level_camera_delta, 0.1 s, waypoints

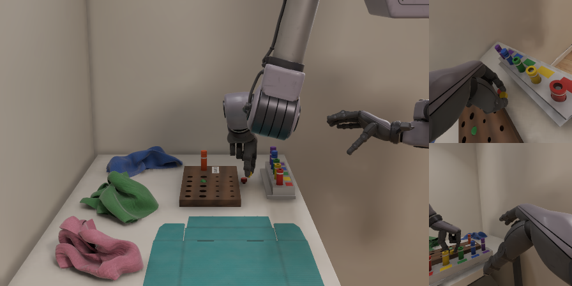R 360 401 1618, -89 44 -6, -36 -62 70, 96, tips 15 -12 123, 26 105 124, 5 106 125, -16 106 122, -40 102 103. L 93 482 1535, 0 100 0, -19 0 -98, 3, tips 15 -33 124, 22 -60 125, 5 -43 67, -11 -40 59, -27 -38 54. Base. Camera 533, 0 25 97, 100 0 0

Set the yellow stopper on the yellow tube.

R501500500499501501500t500500500i500500500r500500500 L530471492500500500497t501494499i500505498m500500498r500499499l500499499 B500500500
